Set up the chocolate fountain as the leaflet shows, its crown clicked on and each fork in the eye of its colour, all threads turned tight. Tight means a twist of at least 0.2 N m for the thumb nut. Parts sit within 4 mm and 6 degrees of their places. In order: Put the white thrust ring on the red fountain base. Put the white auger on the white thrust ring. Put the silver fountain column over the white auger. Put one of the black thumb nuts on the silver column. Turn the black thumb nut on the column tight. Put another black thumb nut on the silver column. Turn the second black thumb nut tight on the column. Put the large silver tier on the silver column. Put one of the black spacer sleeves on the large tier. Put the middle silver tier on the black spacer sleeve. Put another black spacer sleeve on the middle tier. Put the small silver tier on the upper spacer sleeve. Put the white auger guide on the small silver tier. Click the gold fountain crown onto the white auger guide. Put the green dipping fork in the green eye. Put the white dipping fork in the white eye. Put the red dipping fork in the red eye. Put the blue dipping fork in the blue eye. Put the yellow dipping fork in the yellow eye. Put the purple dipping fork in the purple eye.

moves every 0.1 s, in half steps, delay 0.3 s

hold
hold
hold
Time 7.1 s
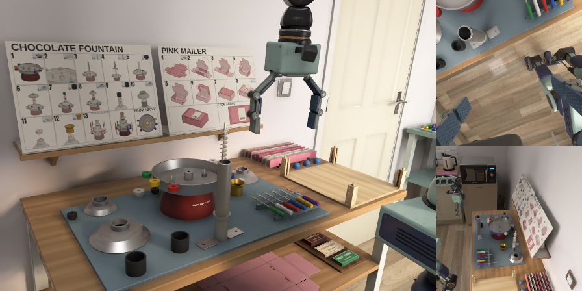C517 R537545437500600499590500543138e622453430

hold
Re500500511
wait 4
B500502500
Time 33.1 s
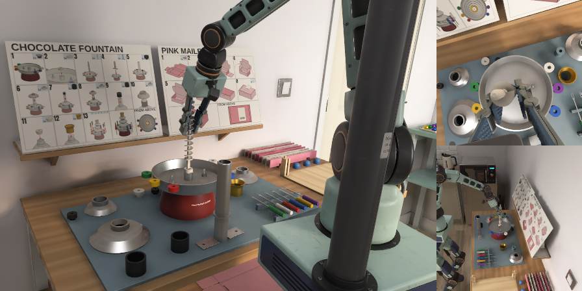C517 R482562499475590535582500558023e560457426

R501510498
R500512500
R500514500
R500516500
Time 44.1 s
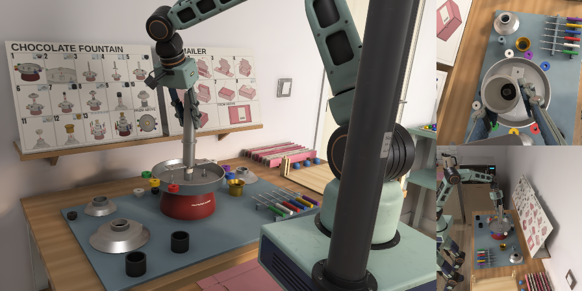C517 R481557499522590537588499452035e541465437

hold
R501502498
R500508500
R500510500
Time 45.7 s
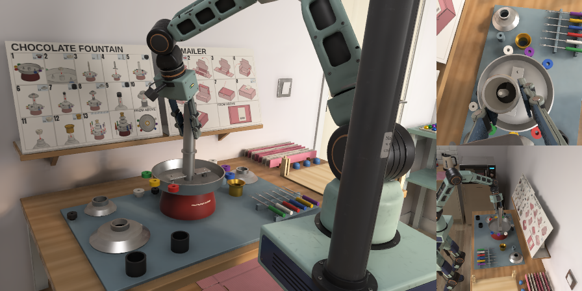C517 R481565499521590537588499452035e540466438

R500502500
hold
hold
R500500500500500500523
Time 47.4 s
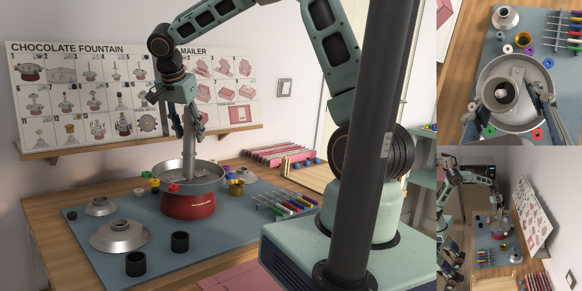C517 R481566499521590537588499452058e539467439

hold
hold
hold
hold
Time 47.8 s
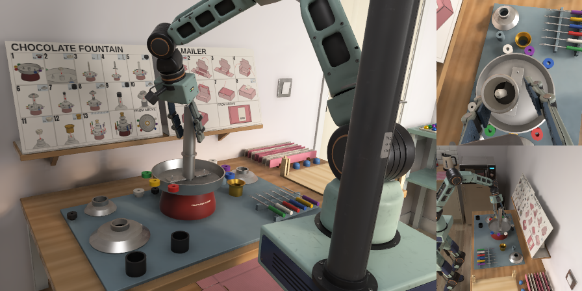C517 R481566499521590537588499452058e539467439

hold
R492496486
R485490473
R477484459
R472484455
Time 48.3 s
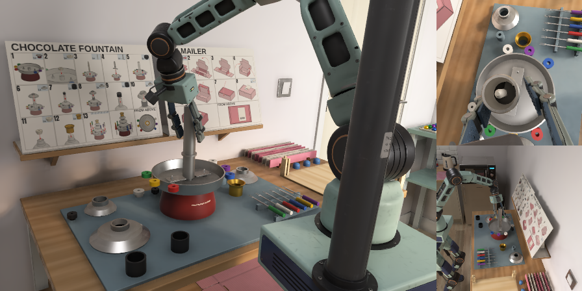C517 R481566499521590537588499452058e539467438

R466488455
R458496458501502498480e474512501
R447518469504506495500e451528516
R433540485508508497500e429546522
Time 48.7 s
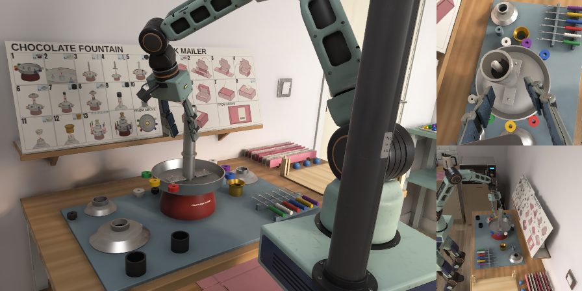C517 R476563490521590537588499452058e537466435

R412550505508508497500
R400550522508508497500
R394546537506508496500
R401546548505506498500
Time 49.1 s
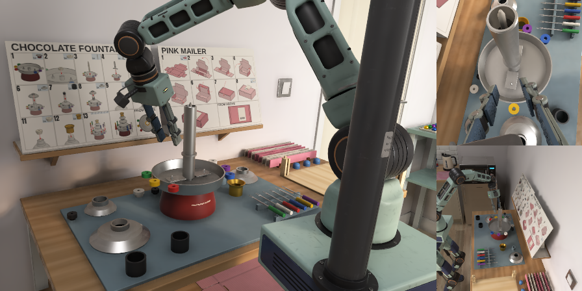C517 R463568485525588540586499448038e522476440

R428562560507506498500
R460580572508508497500
R492592576508508497500
R515594572508506497500
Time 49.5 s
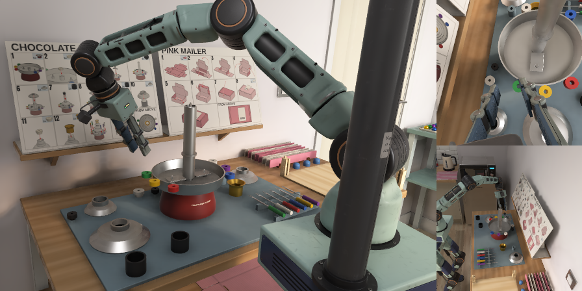C517 R444577492531586541582498443038e505494443

R530584563507504498500e503550531
R531568548506502500500
R525546529
R516526515502500501500
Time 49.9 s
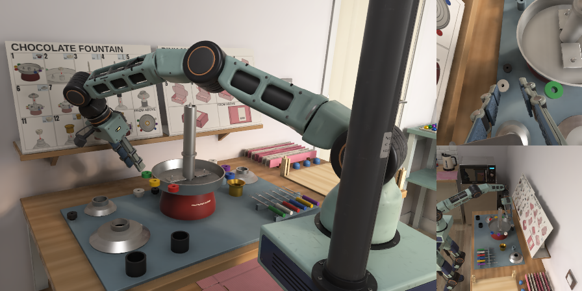C517 R440596506537583543578497438038e495516446

R510512508
R505508504
R504504501
hold
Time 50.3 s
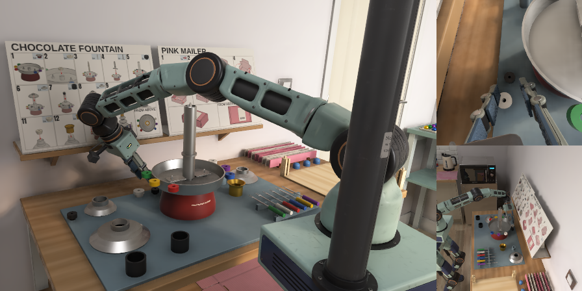C517 R446607513537582544578499437038e496520450

hold
hold
R506512507
R511524515
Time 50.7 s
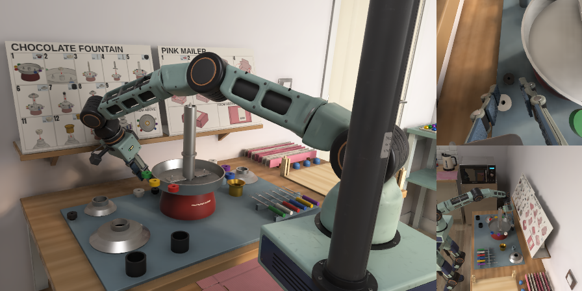C517 R447608514537582544578499437038e497520451

R517536522
R517538522
R515534516
R512526513
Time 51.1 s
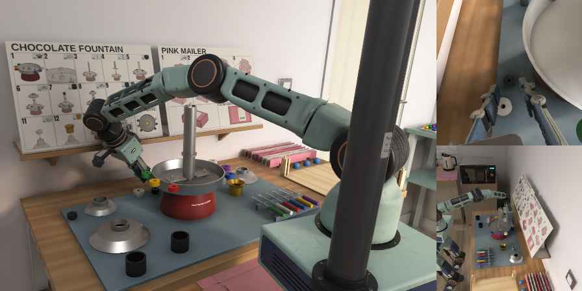C517 R449612517537582544578499437038e498522452

R507516509
R504510506
hold
hold
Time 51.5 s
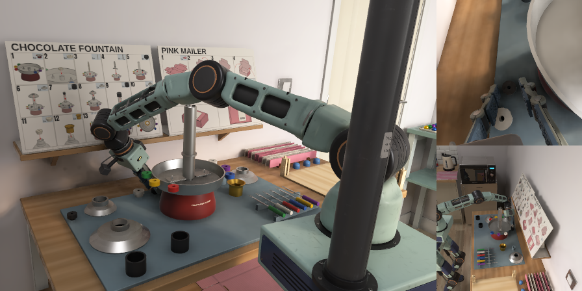C517 R452618519537582544578499437038e498524454

R500500500
R500500500500502500462
hold
hold
hold
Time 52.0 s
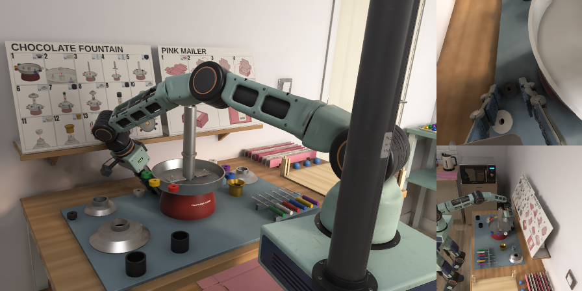C517 R452619520537582544578499437038e498525454

hold
hold
hold
hold
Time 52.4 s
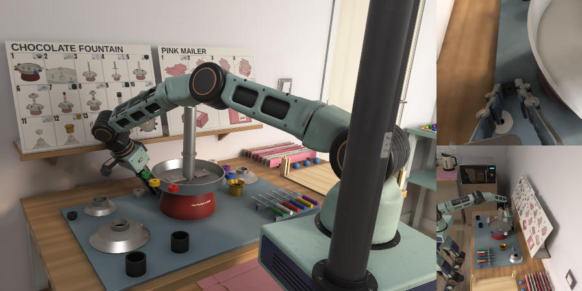C517 R452619520538582544577499436024e498525454

R494484493
R486468482
R474446467
R466432455
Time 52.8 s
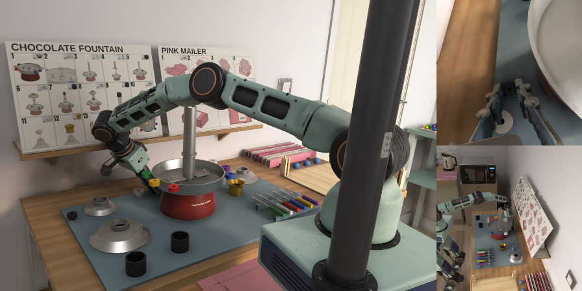C517 R452619520538582544577499436024e498525454

R454418440501502498500
R454412429499504497500e482484463
R469408424498504499500
R498408426500504500500
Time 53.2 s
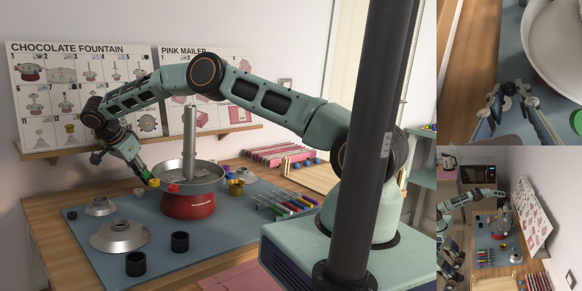C517 R446606512537582544577499436024e497520450

R539414436500504500500
R576428447
R605452467498506499500
R614478481498510499500
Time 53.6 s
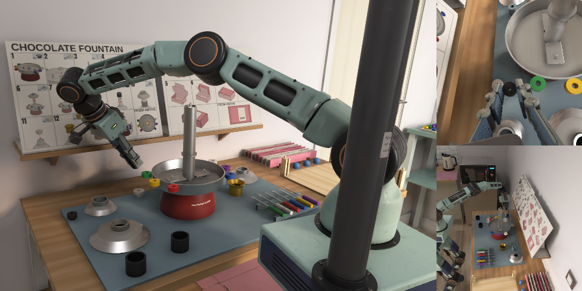C517 R441586496538581544576499435024e495510443

R595514493
R565538499499506497500e531482514
R532544501499504497500
R513536501
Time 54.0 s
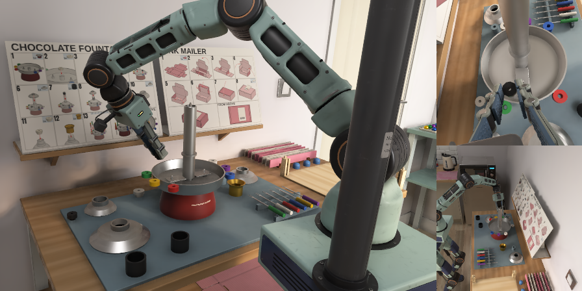C517 R463578489540581542573500432024e511486441

R504522500
R500512500
R499506502
hold
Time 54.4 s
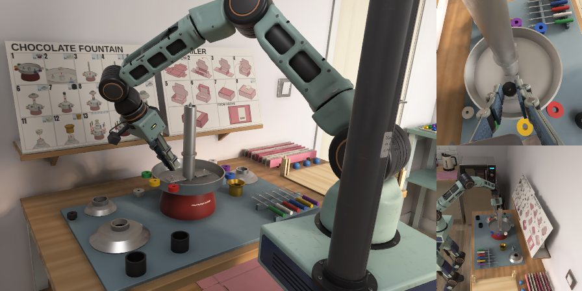C517 R469586489541581541572499430024e514485443

hold
hold
R500506500
R500512500499500502500
R500514500
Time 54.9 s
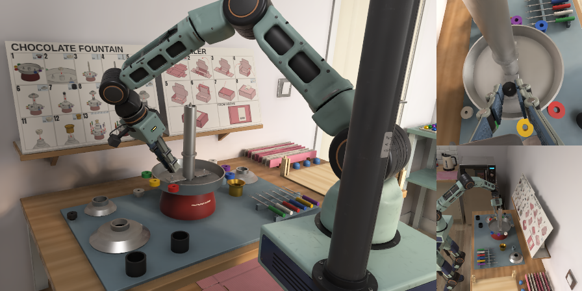C517 R469587489541581541572499430024e514485444

R500510500
R500510500
R500508500
R500508500
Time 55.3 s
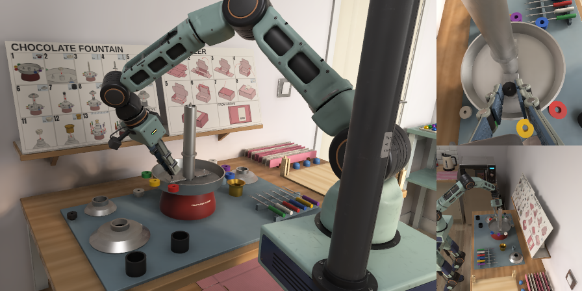C517 R469589489541582541572499430024e514486444

R500506500
R500504500
R500502500500500500510
R500500500500500500505
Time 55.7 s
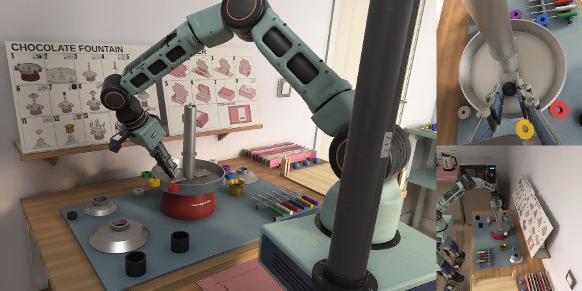C517 R469591489541582541572499430024e513486444

hold
hold
hold
hold
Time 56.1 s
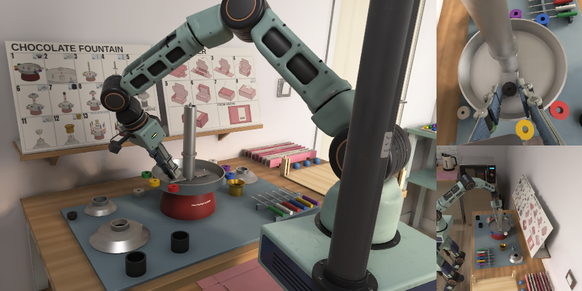C517 R469591489541582541572499430029e513487444

R494506487497500501500
R493510480497502503500
R510508502
R532504527
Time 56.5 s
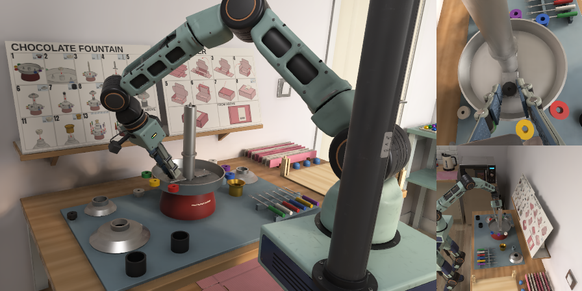C517 R469591489541582541572499430029e513487444

R528502532498500499500
R507500520
R475500488
R460500464
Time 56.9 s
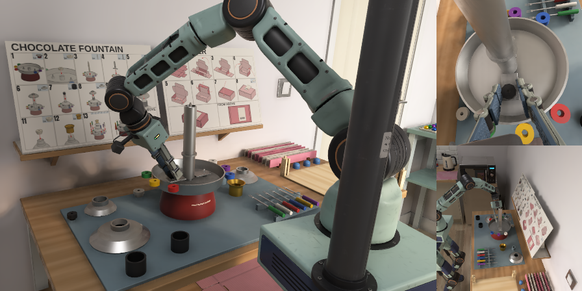C517 R471592491540583540571499430029e514486445

R471500463
R498500482
R529500513e520490510
R540500536e529490520
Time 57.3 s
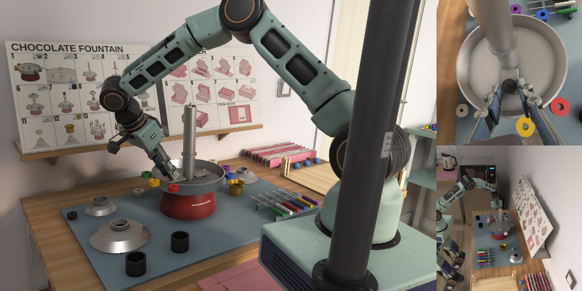C517 R467592488540583539571498430029e512487445

R531500535
R506500517
R475500488
R460500464
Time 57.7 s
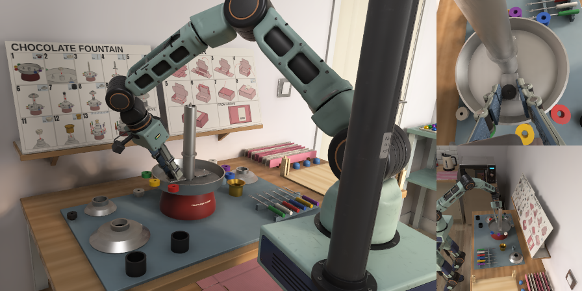C517 R472593492540583539572499430029e516486446

R473500464
R498500482
R529500515
R542500537
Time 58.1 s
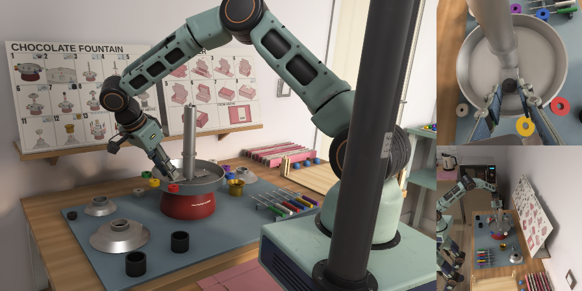C517 R466593487540583539571498430029e512488444

R531500535
R506500517
R473500487
R460500464
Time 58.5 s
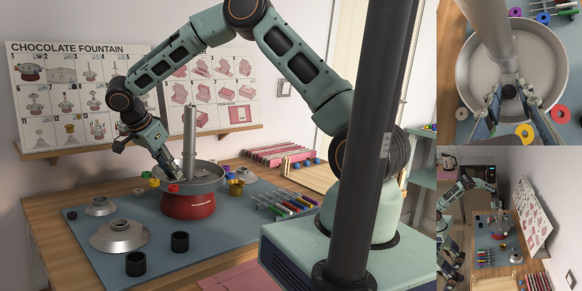C517 R471593491539583539572499430029e515486445

R473500464e486506492
R498500482
R530500516
R542500537
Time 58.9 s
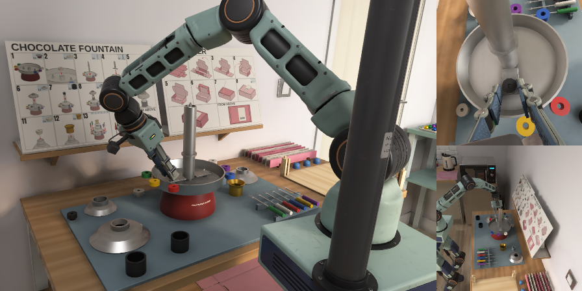C517 R467593488540583539571498430029e512488444

R531500535
R506500517
R473500487
R460500465
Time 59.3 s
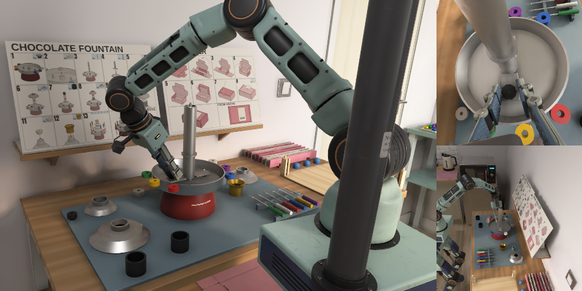C517 R472593492540583539572499430029e515486446

R473498464
R498500482
R527500513
R540500536e528488517
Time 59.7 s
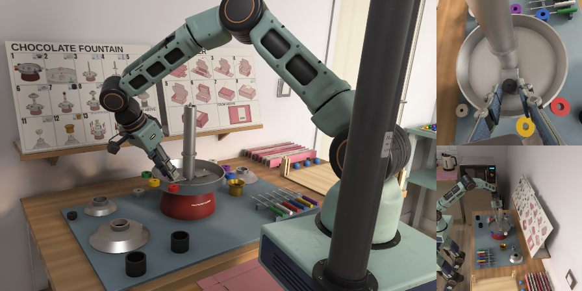C517 R467593487540583539571498430029e512488444

R531500535e521498519
R506500517
R475500488
R460500465
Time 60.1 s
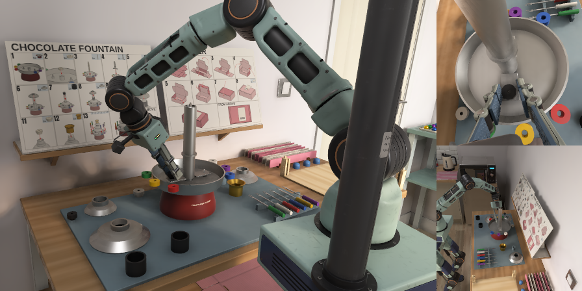C517 R471593491539583539572499430029e515486445

R474500467
R498500482
R527500513
R542500537
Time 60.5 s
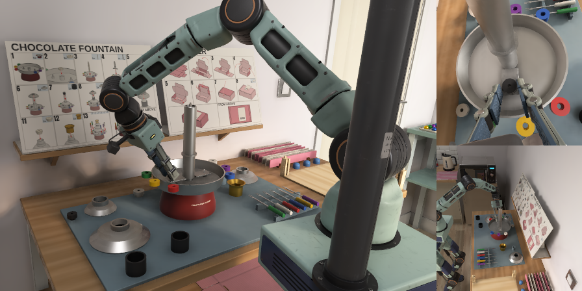C517 R466593487540583539571498430029e512488444

R531500535
R506500517
R473500486
R460500464
